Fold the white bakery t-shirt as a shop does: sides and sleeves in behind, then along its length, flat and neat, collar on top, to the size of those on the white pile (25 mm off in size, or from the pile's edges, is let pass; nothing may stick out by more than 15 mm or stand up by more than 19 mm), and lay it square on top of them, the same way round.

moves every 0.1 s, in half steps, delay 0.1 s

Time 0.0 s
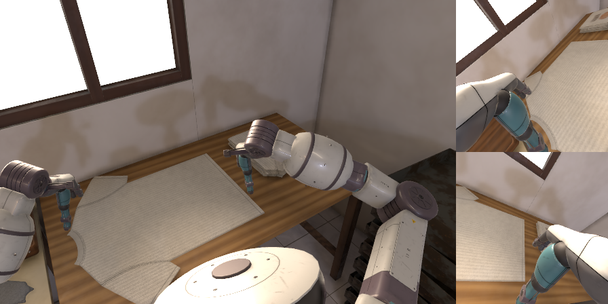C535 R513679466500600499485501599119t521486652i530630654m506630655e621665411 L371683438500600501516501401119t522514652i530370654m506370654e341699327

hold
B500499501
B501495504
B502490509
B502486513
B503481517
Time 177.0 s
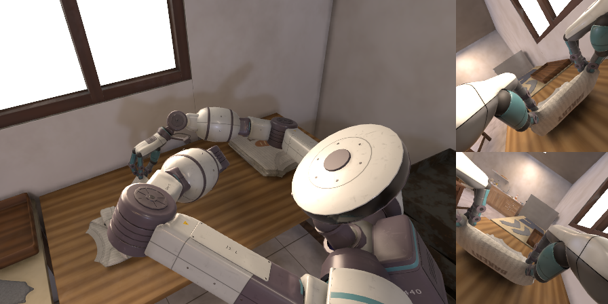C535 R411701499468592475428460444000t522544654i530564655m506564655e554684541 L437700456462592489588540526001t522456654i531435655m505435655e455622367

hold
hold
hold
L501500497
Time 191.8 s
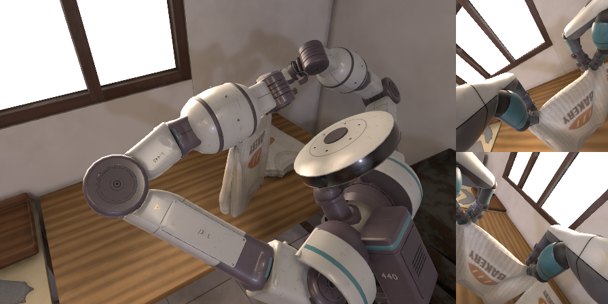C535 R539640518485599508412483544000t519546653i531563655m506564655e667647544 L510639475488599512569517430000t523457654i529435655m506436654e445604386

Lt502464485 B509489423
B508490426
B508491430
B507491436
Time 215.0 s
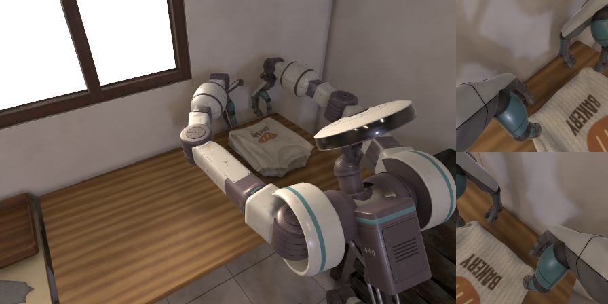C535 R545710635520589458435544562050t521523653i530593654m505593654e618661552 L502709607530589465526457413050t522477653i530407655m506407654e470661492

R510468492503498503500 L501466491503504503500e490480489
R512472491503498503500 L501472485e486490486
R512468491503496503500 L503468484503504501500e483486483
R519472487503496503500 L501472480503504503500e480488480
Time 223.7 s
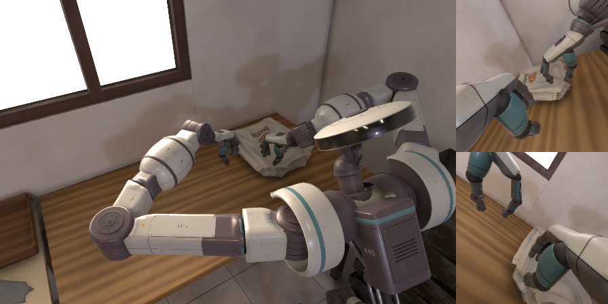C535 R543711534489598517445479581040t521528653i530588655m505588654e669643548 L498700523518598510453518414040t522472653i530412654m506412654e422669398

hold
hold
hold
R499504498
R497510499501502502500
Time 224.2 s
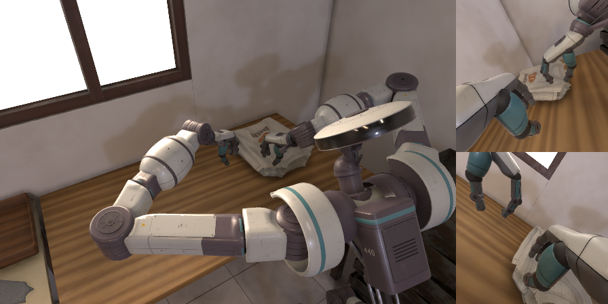C535 R543712534489598517445479581040t521528653i530588655m505588654e669643548 L498700523518598510453518414040t522472653i530412654m506412654e422669398

R497514499
R498516501503502501500
R497518499503504501500
R497518499503504501500e482506504
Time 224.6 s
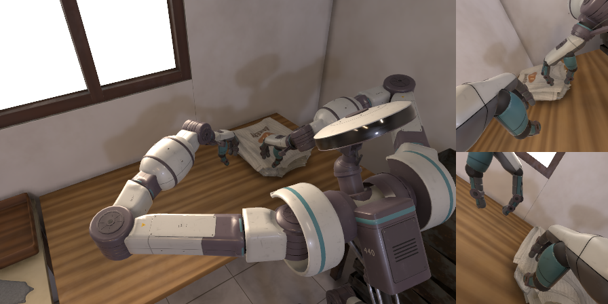C535 R542716534488598518447478582040t521528653i530588655m505588654e667646549 L498700523518598510453518414040t522472653i530412654m506412654e422669398

R497518499503504501500e487504505
R499518498
R499518498502502499500
R498508501503502501500
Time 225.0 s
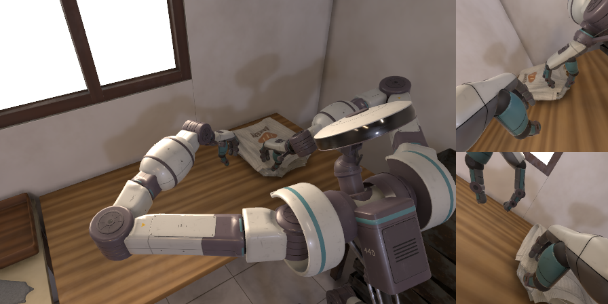C535 R542719534488597520449476583040t521528653i530588655m505588654e665648550 L498700523518598510453518414040t522472653i530412654m506412654e422669398

hold
R500502500
hold
hold
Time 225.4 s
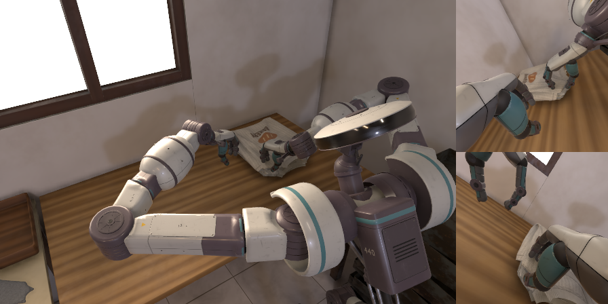C535 R542720534487597521450476583040t521528653i530588655m505588654e664648550 L498700523518598510453518414040t522472653i530412654m506412654e422669398

Rt500501500i500497500m500498500
R500502500t500505500i500494500m500495500
hold
R500502500i500494500m500495500
R500502500t500503500i500494500m500495500
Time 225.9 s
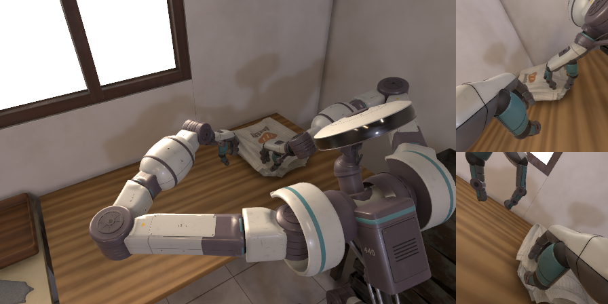C535 R542720534487597521450476583031t521532653i530583655m506584654e664649550 L498700523518598510453518414040t522472653i530412654m506412654e422669398

Rt500503500i500494500m500495500
R500502500t500504500i500493500m500495500
R500504500t500504500i500493500m500495500
Rt500504500i500493499m500495500
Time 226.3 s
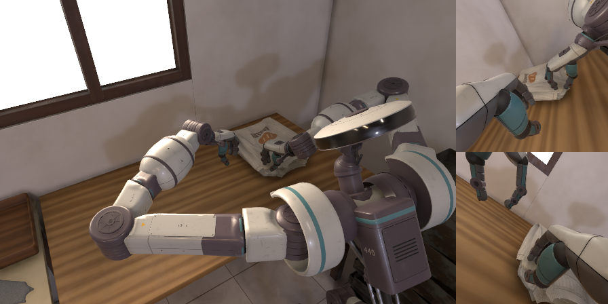C535 R542721534487597521450476583021t522536653i530576655m506579655e664649550 L498700523518598510453518414040t522472653i530412654m506412654e422669398

R500502500t500504500i500492499m500495500
R500502500t500504500i500493499m500494500
R500504500t500504500i500494500m500494500
Rt500504500i500494500m500494500
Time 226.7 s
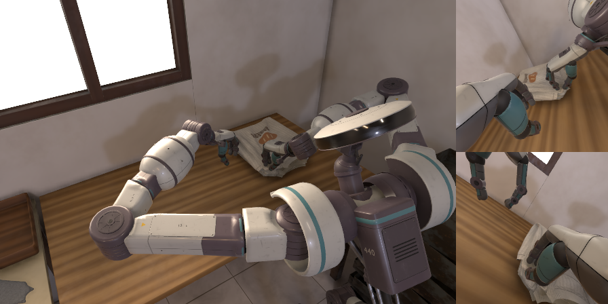C535 R541721534487597521450475583009t522541653i530569655m505572655e664649550 L498700523518598510453518414040t522472653i530412654m506412654e422669398

Rt500504500i500493499m500493499
Rt500505500i500492499m500493499
Rt500505500m500493499
Rt500506500m501494500
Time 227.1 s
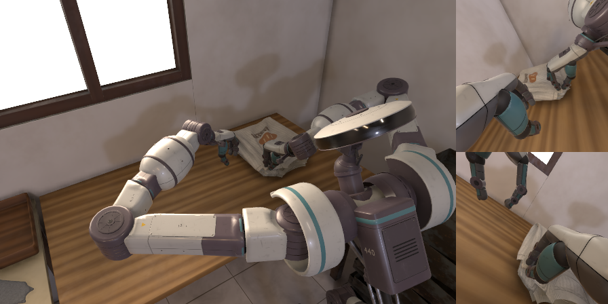C535 R541721534487597521450475583001t522544654i530564655m505566655e664649550 L498700523518598510453518414040t522472653i530412654m506412654e422669398

Rt500507499m501494499
Rt500508497i500495498m501497498
Rt502521493i499486495m500493496
Rt504532487i498478490m501490494
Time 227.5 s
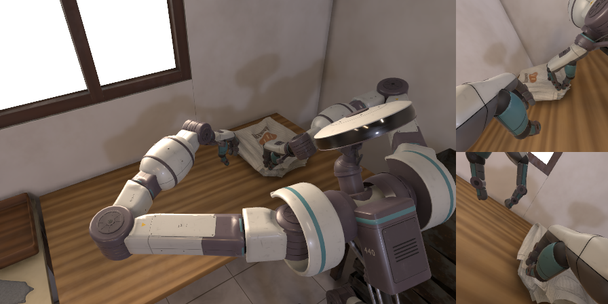C535 R542721534487597521450475583000t521546654i530563655m506563654e664649550 L498700523518598510453518414040t522472653i530412654m506412654e422669398

Rt504535485i498476489m501488494
hold
hold
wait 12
R501498502
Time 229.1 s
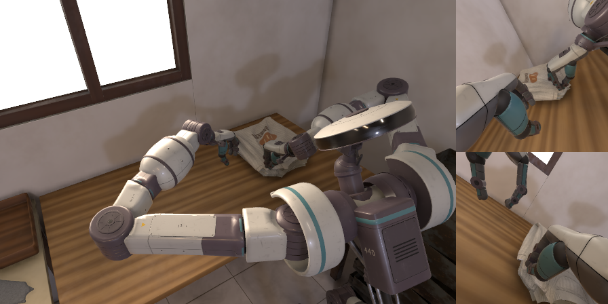C535 R541721534487597521450476583000t520549653i530559654m506563654e664649550 L498700523518598510453518414040t522472653i530412654m506412654e422669398

R499494503
R499490503
R499486503
R499486503
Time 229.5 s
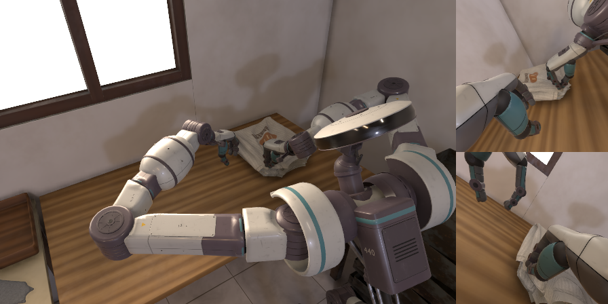C535 R541719534487597521450476583000t520550653i530559654m506563655e664649550 L498700523518598510453518414040t522472653i530412654m506412654e422669398

R499488503e501488497
Re497488497
hold
hold
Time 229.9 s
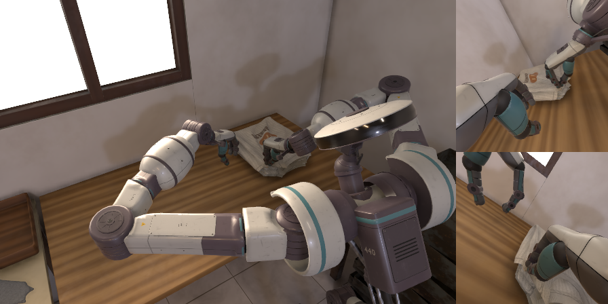C535 R541718535487597521450476583000t519550652i530559654m506563655e664646550 L498700523518598510453518414040t522472653i530412654m506412654e422669398

R500500500
Rm500493496
hold
hold
R499498503t506528487i498481491m501494496
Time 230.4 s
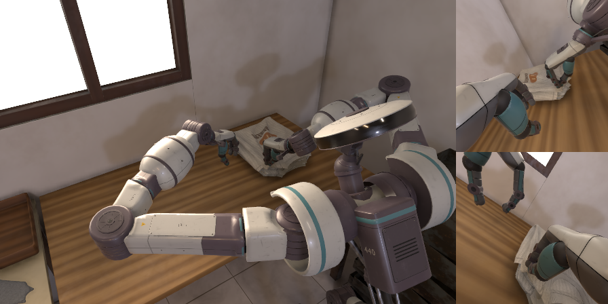C535 R541718535487597521450476583000t519551652i530559654m506559653e664646550 L498700523518598510453518414040t522472653i530412654m506412654e422669398

R498496505t504511495i499496498m500506500
R498494505t503486500i500517502m499523502
R498492505t502473502i501528502m500532502
R498494505i501530500
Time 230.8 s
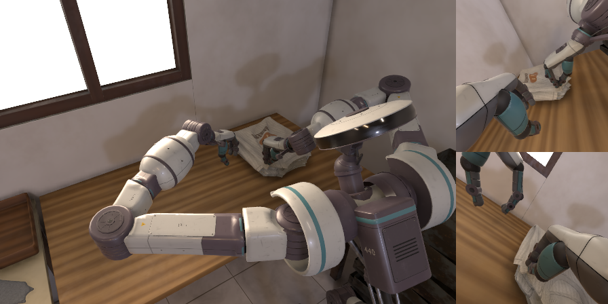C535 R541716536487597521450476583001t520547651i530566655m505572654e665646550 L498700523518598510453518414040t522472653i530412654m506412654e422669398

R499496503t500481501i500520499m500515500
R501498502i499509499
hold
R500500500
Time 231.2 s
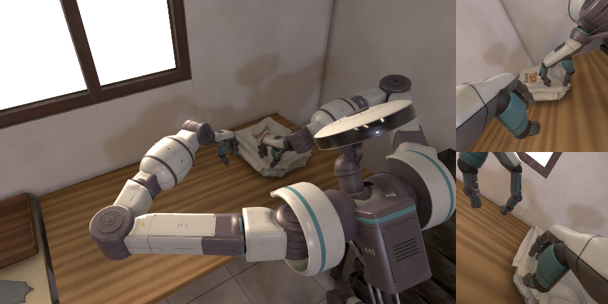C535 R541716536487597521450476583048t521524653i530592655m506593655e665646549 L498700523518598510453518414040t522472653i530412654m506412654e422669398

hold
hold
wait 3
R500504500
R500506500
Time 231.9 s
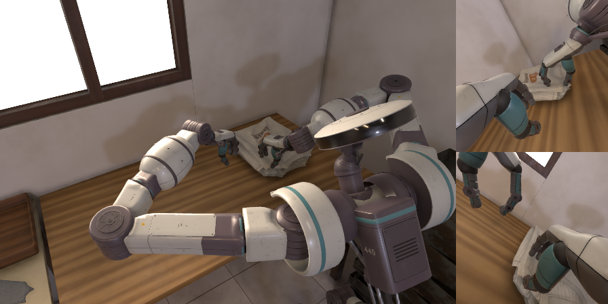C535 R541716536487597521450476583050t521523653i530593655m505593655e665646549 L498700523518598510453518414040t522472653i530412654m506412654e422669398

R498510501
R498510501
R501512502
R501512502
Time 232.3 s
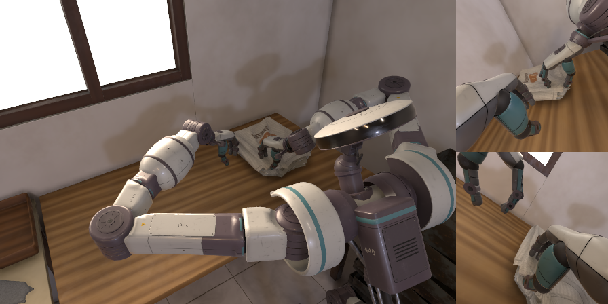C535 R540718537487597521450476583050t521523653i530593655m505593655e665648550 L498700523518598510453518414040t522472653i530412654m506412654e422669398

R498512501
R498512501
R500510500
R500508500e498500501
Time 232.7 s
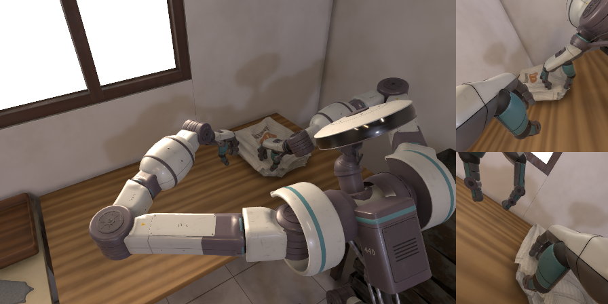C535 R540721537487597521450476583050t521523653i530593655m505593655e664649550 L498700523518598510453518414040t522472653i530412654m506412654e422669398

Re496492499
hold
hold
Rm501500500
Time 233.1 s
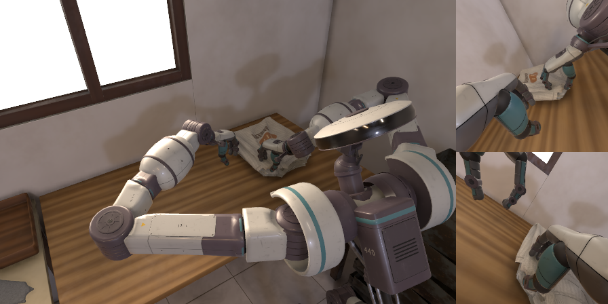C535 R540721537487597521450476583050t521523653i530593655m506593654e664648550 L498700523518598510453518414040t522472653i530412654m506412654e422669398

Rt500503500i500498500m501498500
Rt500506500i500494500m500495500
R500502500
Rt500504500i500494500m500495500
Rt500504500i500494500m500495500
Ri500494500m500495500
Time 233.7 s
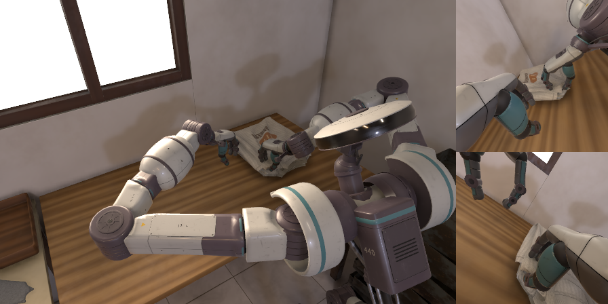C535 R540721537487597521450476583039t521528653i530586655m506589655e664649550 L498700523518598510453518414040t522472653i530412654m506412654e422669398

Rt500504500i500494500m500494500
Rt500504500i500493500m500494500
Rt500504500i500493500m500494500
Rt500504500i500493499m500494499
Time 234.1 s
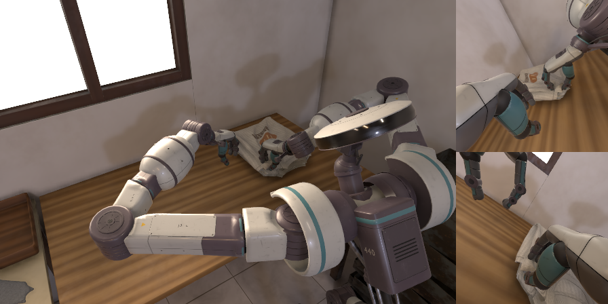C535 R540721537487597521450475583029t521533653i530580655m506583655e664649550 L498700523518598510453518414040t522472653i530412654m506412654e422669398

Rt500504500i500492499m500493499
Rt500504500i500493499m500493499
Rt500505500i500494500
Rt500506500i500494500m500495500
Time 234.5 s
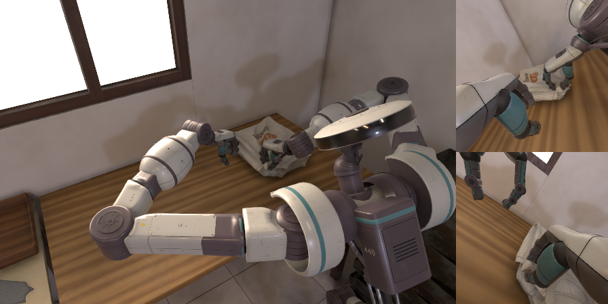C535 R540721537487597521450475583019t521535654i530573655m506577655e664648550 L498700523518598510453518414040t522472653i530412654m506412654e422669398

Rt500506500i500494500m500495500
Rt500507499i500492499m500495500
Rt500508499i500491499m500494500
Rt500509499i500491498m500494499
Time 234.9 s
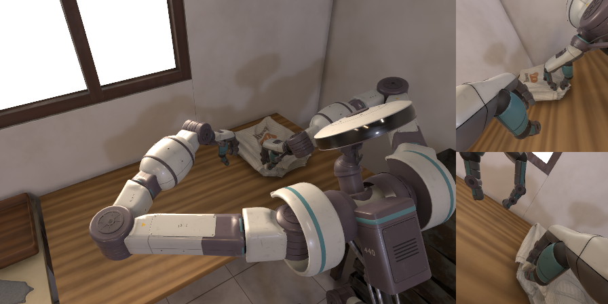C535 R540721537487597521450476583011t522539654i530568656m506572655e664648550 L498700523518598510453518414040t522472653i530412654m506412654e422669398

Rm500494499
Rt500507499i499496498m500494499
Rt500502499m500494500
Rt500502499i499497499m500494500
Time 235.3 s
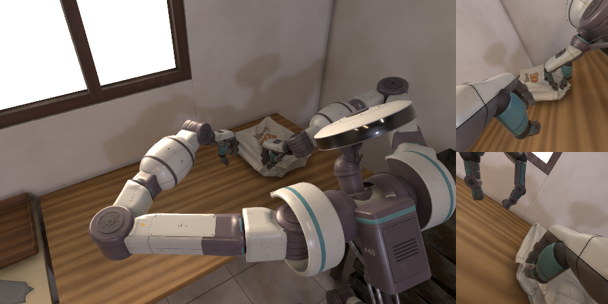C535 R540721537487597521450476583004t521542654i530566656m505568655e664648550 L498700523518598510453518414040t522472653i530412654m506412654e422669398

Rt501509497i500494498m501497498
Rt502522493i499486495m501494496
Rt504533488i499479491m501491494
Rt504536485i499476489m501489494
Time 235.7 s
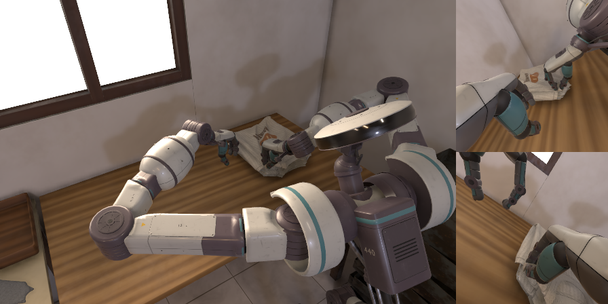C535 R540721537487597521450475583000t521544653i528565655m506565654e664648550 L498700523518598510453518414040t522472653i530412654m506412654e422669398

Rm501490495
hold
Rt505534486
R501506502i501476489
hold
R500506500
R500508500
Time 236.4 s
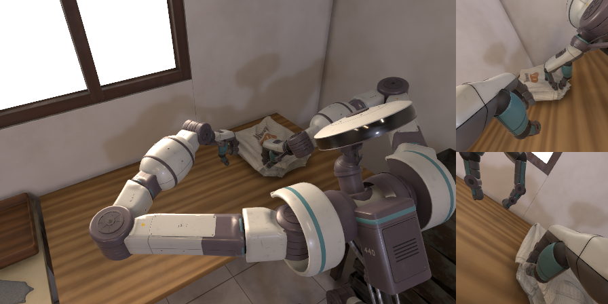C535 R540721537487597521450475583000t521546653i529565655m506565654e664649550 L498700523518598510453518414040t522472653i530412654m506412654e422669398

hold
hold
R500508500
hold
R500508500
R500510500
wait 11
R501496502497500499500
R501484502496500499500
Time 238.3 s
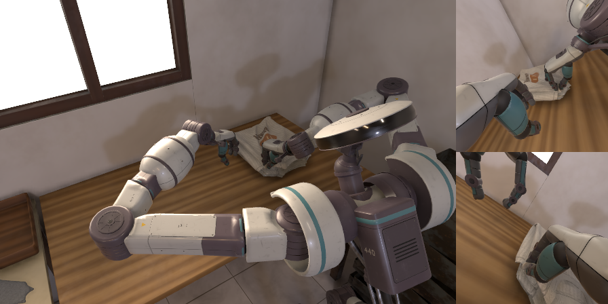C535 R540721537487597521450475583000t521546653i529565655m506565654e664649550 L498700523518598510453518414040t522472653i530412654m506412654e422669398

R501478502494500502500
R501474504494500502500
R503472508496500499500
R502470510496500499500e514480493
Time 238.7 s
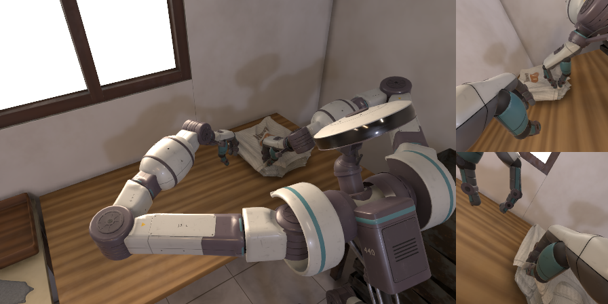C535 R541716537487598517450478584000t521546653i530565655m506564654e667647549 L498700523518598510453518414040t522472653i530412654m506412654e422669398

R500468513494500502500e523480492
R503468514492500503500e522486490
R504470518492498501500e524486489
R504466522494498500500
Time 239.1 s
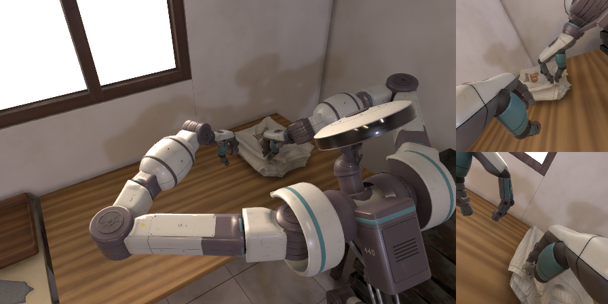C535 R541710540486598513450482585000t521546653i530565655m506564654e672643547 L498700523518598510453518414040t522472653i530412654m506412654e422669398

R504468524494500502500
R506470528492500503500
R507472531492498501500
R508474533492500501500
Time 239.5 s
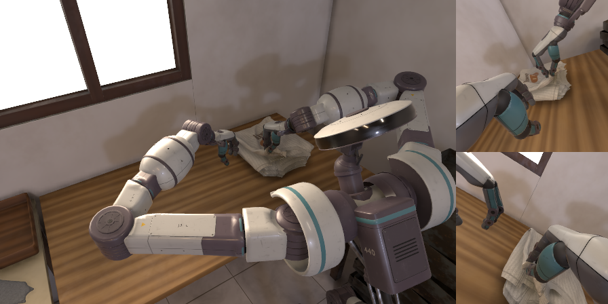C535 R542704544485599508450485585000t521546653i530565655m506564654e676642546 L498700523518598510453518414040t522472653i530412654m506412654e422669398

R509478535492500503500
R507482538492500503500e524498491
R508486540492500503500e518498491
R507488538494498500500e517500494
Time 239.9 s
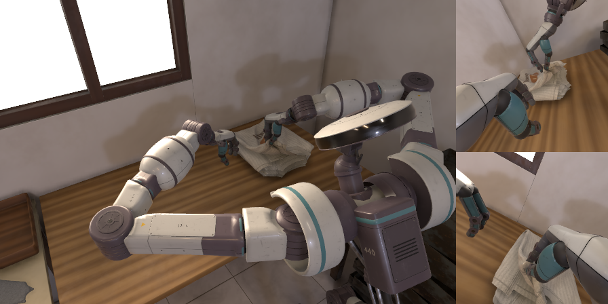C535 R544698553484599501450490586000t521546653i530565655m506564654e682641543 L498700523518598510453518414040t522472653i530412654m506412654e422669398

R507492538494498500500e513504495
R508494540494500502500e513504495
R509498537494500502500
R508500533494500502500
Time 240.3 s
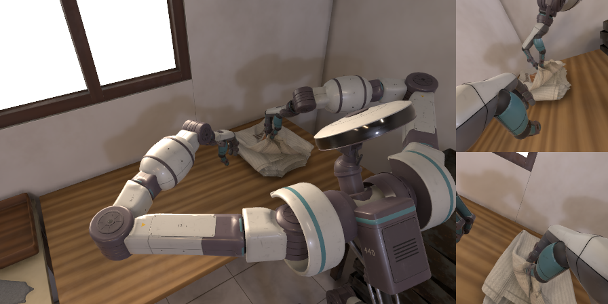C535 R545697560484599497449494586000t521546653i530565655m506564654e684642542 L498700523518598510453518414040t522472653i530412654m506412654e422669398

R507504531494500502500
R506504530494500502500
R506506528494500500500
R505508526
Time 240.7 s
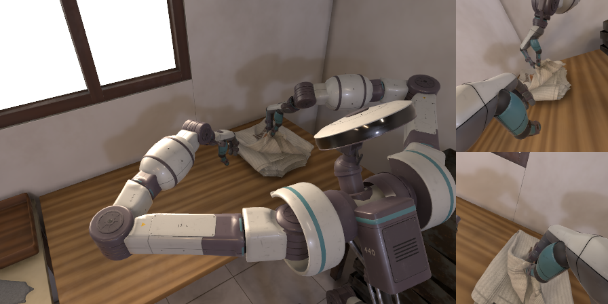C535 R547698567482598492449498586000t521546653i530565655m506564654e687644542 L498700523518598510453518414040t522472653i530412654m506412654e422669398

R504506522496500501500
R504506518
hold
R501502502
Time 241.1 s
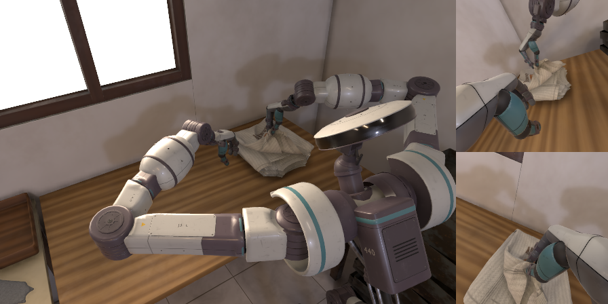C535 R548699572482598489449500586000t521546653i530565655m506564654e687646542 L498700523518598510453518414040t522472653i530412654m506412654e422669398

hold
hold
hold
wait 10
R501500502 L514502510502500499500t500497500i500502500m500502500
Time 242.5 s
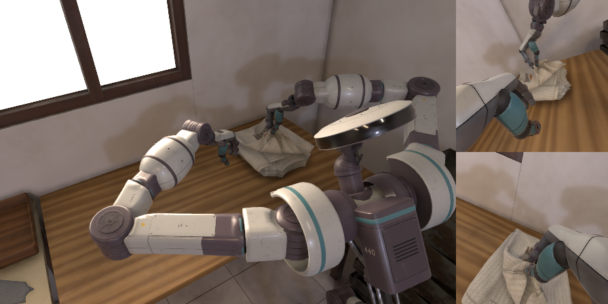C535 R548699572482598490449500586000t521546653i530565655m506564654e687646542 L498700523518598510453518414040t522472653i530412654m506412654e422669398

R501498504497500499500 L528504519504500499500t500494500i500504500m500504500
R502496506 L536508523504500501500m500504500
R502494506498500501500 L539508524504500501500t500495500i500504500m500504500
R502494506 L541508525t500496500i500504500m500504500
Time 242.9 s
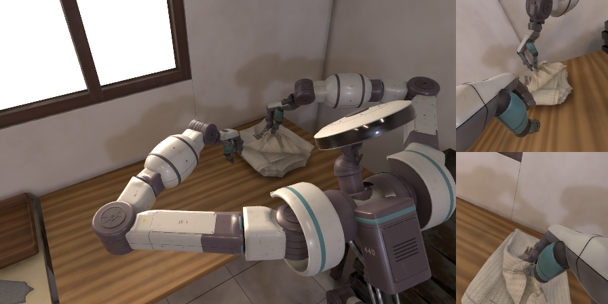C535 R548698573482598488449501586000t521546653i530565655m506564654e687646542 L505701528518597513453520414030t522467653i530416654m506416654e422670405

R503494508498500501500 L544510527504498499500t500496500i500504500m500504500
R503494508 L544512527506498500500t500496500i500504500m500504500e506500540
R503492508498498501500 L544510527508500499500t499496500i500504500m500504500
R502492506 L544508527508500499500t499496500i500504500m500504500
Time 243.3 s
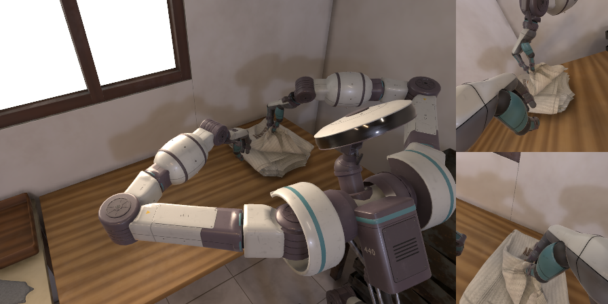C535 R549697574482597487448502585000t521546653i530565655m506564654e688645542 L515703534519597516454523415021t522462653i530421654m506421654e423671414

R503494508498500501500 L543514525506500500500t500496500i500504500m500504500
R503492508498500501500 L540514524506500500500t500495500i500504500m500504500
R503494508498500501500 L536514523508498497500t500495500i500504500m500504500
R502494506498500501500 L535514521508498497500t500495500i500505500m500504500e506508530
